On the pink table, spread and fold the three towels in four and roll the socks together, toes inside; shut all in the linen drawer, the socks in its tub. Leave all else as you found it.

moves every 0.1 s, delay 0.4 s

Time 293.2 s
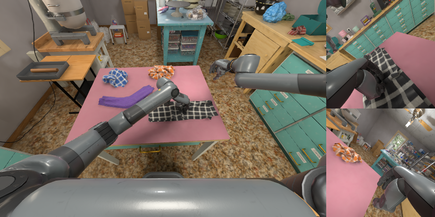C554 R574602391495597525483475595035t517521623i526572625m506573625r485573621e614529278 L527638352502600499400502493000t518455618i525441622m506436622r486436621e439598292 E500554

Lt501497500i500505499m500500501r500503500
Lt501501501i500503500m500499501
L499505500t501497499i500505499m500501500r500502500
Lt501497499m500501500r500502500
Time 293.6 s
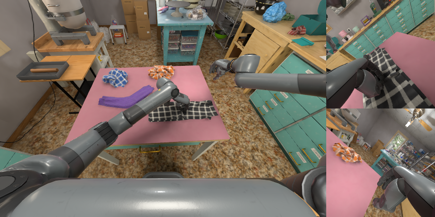C554 R574602391495597525483475595035t517521623i526572625m506573625r485573621e614529279 L527638352502600499400502493000t517454619i525441623m506442622r486440621e439598292 E500554

Lt502489496i499509497m500503499
Lt503481491i499514495m500505498
L498504500t504479490m500506498
Lt504479489i499515494r500501500
Lt504479489i499516494m500506498
Lm500507498r500502500
Lt505479489
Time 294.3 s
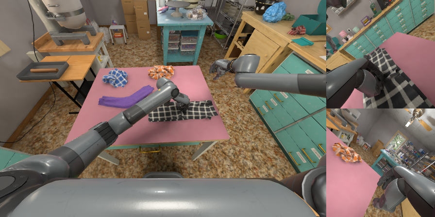C554 R574602391495597525483475595035t517521623i526572625m506573625r485573621e614529279 L527638352503600499400503493000t516454620i525442623m506443623r487444621e439598292 E500554

Lt505478489i499517493m500507497r500502500
Lm500507497
L498505501t505478488i499518493m500508497r500502500
hold
Lt506477488
Li499518492m500509496r500501500
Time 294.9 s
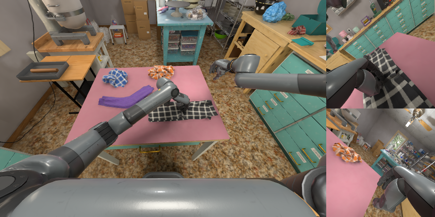C554 R574602391495597525483475595035t517521623i526572625m506573625r485573621e614529279 L527638352503600499400503493000t516453620i524442624m506444623r487446621e438598292 E500554

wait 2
Lr500501500
Lt506477487
L497506501i498519492
hold
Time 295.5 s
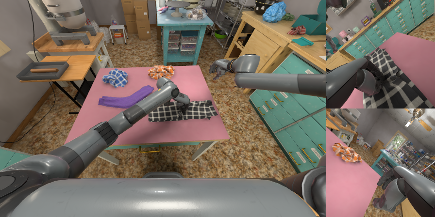C554 R574602391495597525483475595035t517521623i526572625m506573625r485573621e614529279 L527638352503600499400503493000t515452620i524443624m506444624r487447621e439598292 E500554

hold
hold
hold
hold
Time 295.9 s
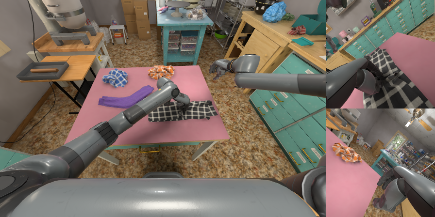C554 R574602391495597525483475595035t517521623i526572625m506573625r485573621e614529279 L527637352503600499400503493000t515451620i524443624m506444624r487448621e439598292 E500554

Lt505483491i499516493m500508496
Lt503496499i499508497m500504499r500497500
Lt502510503i500501500m500499500r499494500
Lt502513504i500499500m500498500
Lt502514503
Lt501511503i500499500r500498500
Lt501515502i500496500m500496500r500496500
L496505501t501515502i500495500m500496500
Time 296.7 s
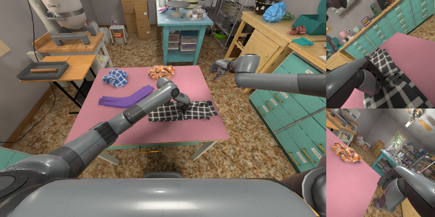C554 R574602391495597525483475595035t517521623i526572625m506573625r485573621e614529279 L527637352503600499400503493000t516458622i524442625m506443624r487443621e439598292 E500554

L496504500t501516502
L497503500t500516503i500495501m500498501r500498500
Lt500516502i500495500m500497500r500497500
Lt499515501i500498500m500497500r500497500
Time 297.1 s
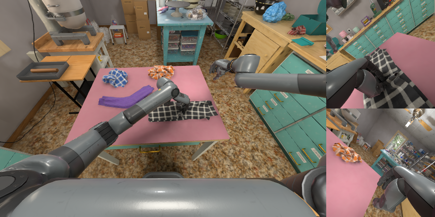C554 R574602391495597525483475595035t517521623i526572625m506573625r485573621e614529279 L527637352503600499400502493007t518463622i525440624m506440624r486439621e439598292 E500554

Lt499516501i500497500m500495500r500495500
hold
L497503501t499515500i500496500m500495500r499494500
Lt499512500m500497500r500497500
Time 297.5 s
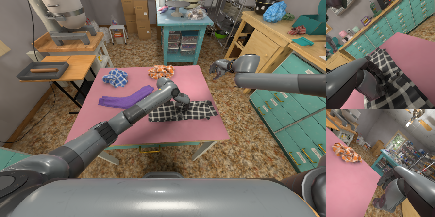C554 R574602391495597525483475595035t517521623i526572625m506573625r485573621e614529279 L527637352502600499400502493022t518473623i525434624m506436624r486436621e438598292 E500554

Lt499513500i501495500m500495500r499495500
Lt499509500
Lt499511500i501494500m500494500r499494500
Lt499508500i500496500m500496500r500496500
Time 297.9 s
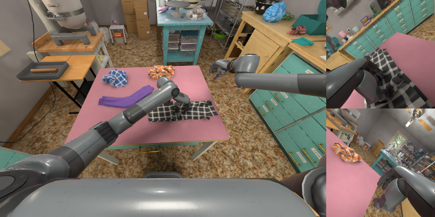C554 R574602391495597525483475595035t517521623i526572625m506573625r485573621e614529278 L527637352502600499400502493036t518483623i526431625m506431624r485430621e439598292 E500554

Lt499510499i501494500m500494500r499494500
Lt499507500i500497500m500497500r500497500
Lt499510499i501494500m500494500r499494500
Lm500495500
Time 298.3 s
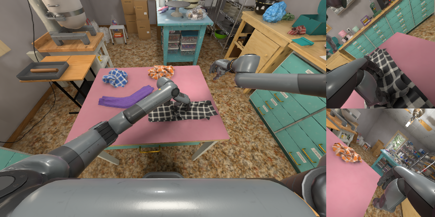C554 R574602391495597525483475595035t517521623i526572625m506573625r485573621e614529278 L527637352502600499400502493048t517489623i526425625m506425624r485425621e439598292 E500554

Lt500509499i501494500m500494500r499494500
Lt500508500i500495500m500495500r500495500
Lt501509500i501494500m500494500r499494500
Lt501507500m500494500
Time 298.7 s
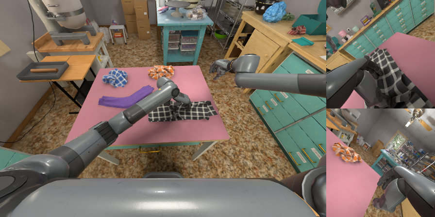C554 R574602391495597525483475595035t517521623i526572625m506573625r485573621e614529278 L527637352502600499400502493060t516495623i527419625m506419624r484419621e439598292 E500554

Lm500496500
L498503500t501500500i500502500m500501500r500502500
Lt501492501i500505500m500504500r501507500
Lt501484501i499509500m500506500
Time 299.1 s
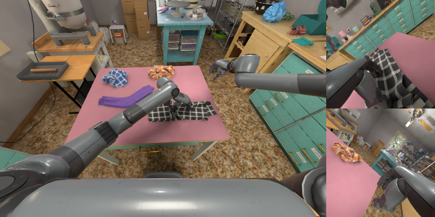C554 R574602391495597525483475595035t517521623i526572625m506573625r485573621e614529278 L527637352502600499400502493071t516500623i527412625m506412624r484412621e439598292 E500554

Lt501481501i499509500m500506500r500505500
Lt501486500i500505500r500503500
Lt501492500m500503500r500504500
Lm500502500r500505500
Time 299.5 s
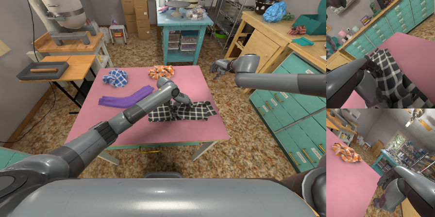C554 R574602391495597525483475595035t517521623i526572625m506573625r485573621e614529279 L527637352501600499400501493065t516498624i527417625m506415624r484417621e439598293 E500554

R501501500 Lt500496500m500502500r500505500
L501503500
R500500498499497500500 L501500500t500497500i500498500m500499500r500498500
R499500496498494500500t500501500i500499500r500499500e496488502 L500496500t501499500i501495500m500496500r499493500
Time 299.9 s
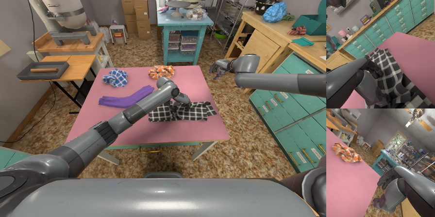C554 R574602391496597525483475595035t517521623i526572625m506573625r485573621e614529279 L527637352501600499400501493054t517491624i526422625m506419624r485422621e439598293 E500554

R499501493497491500500m500499500e495483501 L499491500t501502500i501492500m500493500r499489500
R497501489496488499500m500499500 L499487500t500501500i500496500m500496500r499493499
R495503487496486499500t500505500i500497500r500499500 L500486500
R495502488497486499500t500501500i500499500m500498500r500499500 L500487500t500499500i500502500m500502500r500502500
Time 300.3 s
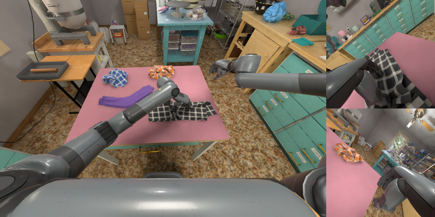C555 R574602390494597523478476595035t517521623i526572625m506573625r485573621e613527278 L527636352501600499400501493054t517490624i527420625m506419624r485422621e438597292 E500554

R499498494499489499500t500503500i500497500r500499500e482473509 L499490500t500497500m500501500r501506500
R500498495499492499500t500499500i500501500e494492503 L500493500t500499500r500501500
R500505489496493498500e502503499 L501494500t500496500i500503500m500501500
R500506489496494499500i500501500e504505498 L501494500t500500499i500501500r500498500
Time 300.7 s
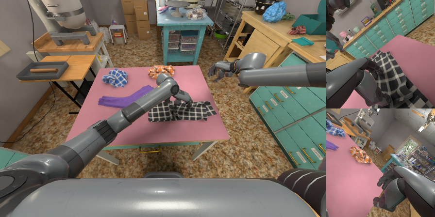C554 R572603385491598517459481589030t517524623i526570625m506572625r485571621e608515281 L526631352502600499400502493059t517491624i527416625m506415624r484415621e438596294 E500554

R499505490497492499500r500499500e503505499 L499494500t500497500i500502500r500501500
R497505487497488498500i500499500e502503499 L497494500500499500500t500499500i500501500m500502500
R495506483496486497500e501501499 L495493499500498500500t500494500i500503500r500503500
R495507481496485497500t500501500m500499500e501502500 L491492498500497500500t499500500i500501500m500501500r500501500
